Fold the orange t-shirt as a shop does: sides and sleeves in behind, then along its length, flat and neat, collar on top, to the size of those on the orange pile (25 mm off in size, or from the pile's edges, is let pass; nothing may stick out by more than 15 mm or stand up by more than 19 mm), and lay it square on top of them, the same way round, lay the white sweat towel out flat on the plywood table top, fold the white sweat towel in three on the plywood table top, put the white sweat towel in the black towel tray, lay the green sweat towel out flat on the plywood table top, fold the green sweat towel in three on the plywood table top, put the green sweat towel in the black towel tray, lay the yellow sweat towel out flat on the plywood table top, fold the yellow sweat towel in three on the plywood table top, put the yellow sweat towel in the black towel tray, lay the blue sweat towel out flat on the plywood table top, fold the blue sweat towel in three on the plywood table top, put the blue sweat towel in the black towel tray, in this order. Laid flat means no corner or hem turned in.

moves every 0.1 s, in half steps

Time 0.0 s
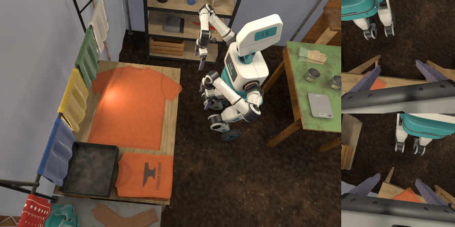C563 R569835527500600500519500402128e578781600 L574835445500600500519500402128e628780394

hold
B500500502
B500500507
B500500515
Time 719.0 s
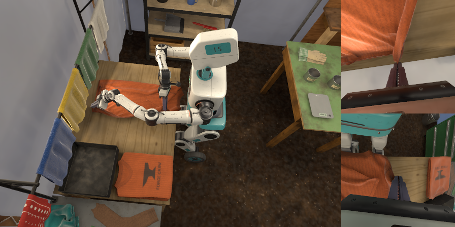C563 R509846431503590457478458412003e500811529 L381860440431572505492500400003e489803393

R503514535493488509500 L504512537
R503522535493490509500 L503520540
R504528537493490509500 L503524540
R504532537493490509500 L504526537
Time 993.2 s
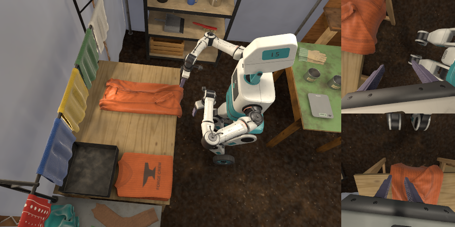C563 R540858492487599494479491403045e586807559 L573862433497600504594502535099e571791356

R512502504495498498500 L484502498494478502500
R512502504495500498500 L486500497494476502497
R514502503494500496500 L485500500496476500500
R513504506494500496500 L485502500496476500497
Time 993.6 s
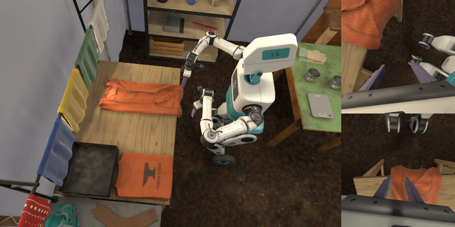C563 R543858493489599490479488403048e589808562 L569863433496600499586504551091e569791358

R513504506495498498500 L485502500499476498500
R513504506495498498500 L485500500504476499497
R512502504493496499500 L484500498509476496500e511500478
R512502504493496499500 L482502499510476494497
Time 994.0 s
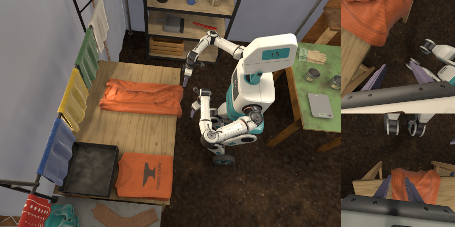C563 R546859494491598485481483403048e592809566 L566863433498600501575501566085e570791357

R514504503493496499500 L483500500510476494500
R514506503493496499500 L483500500510476494496
R513506506493496499500 L483500500513476495500
R512504504493494499500 L483502500513474495497
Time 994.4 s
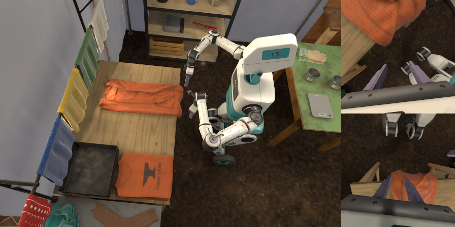C563 R549860495492598479484478404048e596811569 L562863433502600510562491578078e573793352

R512506504493494499500 L483502500512474493500
R512506504491496499500 L483502500512474493496
R513506506491496499500 L483502500512474493500
R512506504493496499500 L485500500510474494497
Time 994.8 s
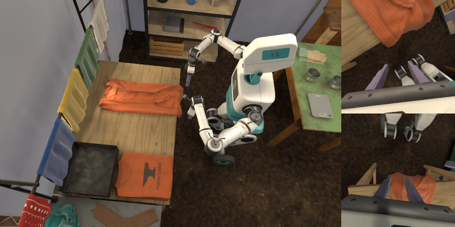C563 R552861496494596473487473405048e600812572 L559863433505598519544481588071e576796347

R510506504493494499500 L485500500512474493500
R510506504491494499500 L487502499512472493496
R509508505491496499500 L487502501512472493500
R509508505493496499500 L489502500513474495496
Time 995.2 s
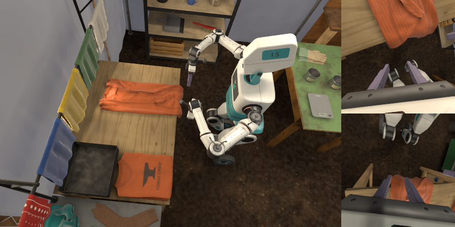C563 R554863497496594467490467406048e604813575 L556864433505596529524471593064e579798343

R507508506493494499500 L491502499513474495500
R505508507491494499500 L493502499515474494500
R503508507481498501500 L493504499521482494500
R504508505473500502500 L497506497526494496497
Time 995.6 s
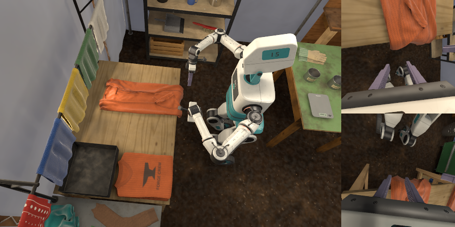C563 R555864498497591459493459409048e610815578 L554864433503591541506458591060e584801337

R504508505470500501500 L497506497530498499500
R502508506468500502500 L497506497532498498500
R503510507468500502500 L496510495532500498500
R503510507468500502500 L498512494532500500500
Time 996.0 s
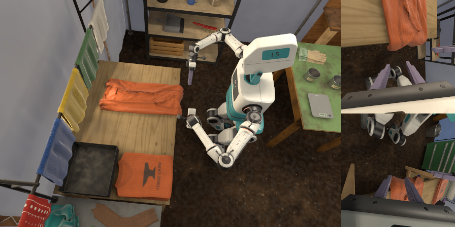C563 R556866499496579439494439421048e620817583 L553866432504579561505439579057e594807329

R501510508468500502500 L498512494532498498500
R501512508469500504500 L498512494532498498496
R501512508469500504500 L496512495530498499500
R501512508471500503500 L498514494530498499495
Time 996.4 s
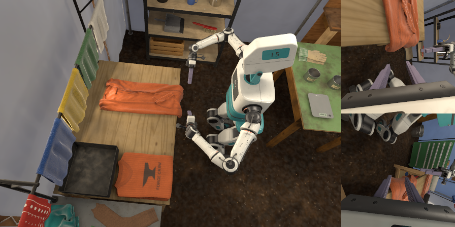C563 R556869501494562422496422438048e628819585 L552869430503563578503422562057e602812325

R501512508472500505500e515510500 L498512494530498501500
R500512506473500507500 L495512493528498506500
R500514506475500512500 L495514493526498511500
R501516508477500518500 L498516494524496516500
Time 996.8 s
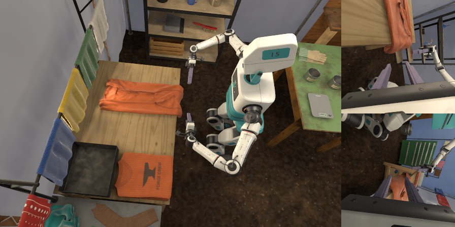C563 R556871503491544411500410455048e631822585 L552871429500545590505411544052e607817324

R499516509479502522500 L497516493523496519500
R497516508479502522500 L496516491523496519500
R497518508480502519500 L495518493522496517500
R499518507480500519500e510546483 L495518493522496517500
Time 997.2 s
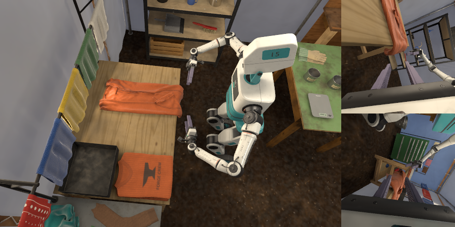C563 R556875505485527405514405470048e634828583 L551875427492528596516406529052e612823324

R497516508480500519500e510556477 L495516493522496517500e508534510
R496514506479502517500e508558471 L497516493522496517500
R497512503481502518500e507552469 L496516495520496518500
R497512503487502520500e507550469 L497514497516496519500
